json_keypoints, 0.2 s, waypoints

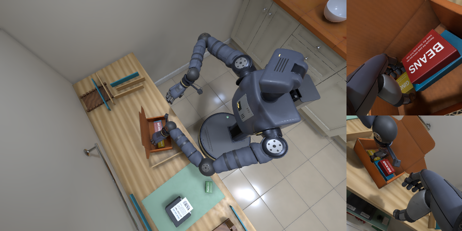R 468 -191 993, 16 -2 -99, 89 43 14, 60, tips 15 9 125, 21 84 126, 4 84 126, -12 84 122, -28 87 110. L 625 19 823, -5 20 -98, -100 0 5, 56, tips 15 -11 124, 21 -82 126, 4 -82 126, -13 -82 121, -28 -85 109. Base. Camera 512 248 1995, -1 -31 -95, -98 18 -5
{"right": {"points": [448.7, -188.5, 1111.0, 432.3, -208.3, 987.2, 503.6, -174.1, 998.0], "thumb": [14.6, 9.1, 124.6], "index": [21.3, 83.8, 125.6], "middle": [3.9, 83.9, 125.7], "ring": [-12.5, 84.3, 121.8], "little": [-27.7, 86.7, 109.5]}, "left": {"points": [631.4, -5.0, 940.0, 587.3, 19.4, 824.7, 663.1, 19.1, 820.6], "thumb": [15.2, -11.2, 124.5], "index": [21.1, -82.1, 125.5], "middle": [3.6, -82.4, 125.6], "ring": [-13.0, -82.0, 121.3], "little": [-27.9, -85.0, 109.3]}, "base": [0.0, 0.0, 0.000]}

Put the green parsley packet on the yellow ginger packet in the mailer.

{"right": {"points": [448.6, -188.3, 1111.1, 432.2, -208.1, 987.2, 503.6, -173.9, 998.1], "thumb": [14.6, 8.8, 124.6], "index": [21.2, 84.0, 125.6], "middle": [4.0, 84.1, 125.7], "ring": [-12.5, 84.7, 121.8]}, "left": {"points": [632.0, -5.0, 951.0, 587.6, 19.5, 835.7, 663.9, 19.2, 831.6], "thumb": [15.4, -10.9, 124.4], "index": [21.1, -82.3, 125.6], "middle": [3.7, -82.6, 125.6], "ring": [-13.0, -82.3, 121.3], "little": [-27.9, -85.2, 109.2]}, "base": [-0.1, 0.0, 0.000]}
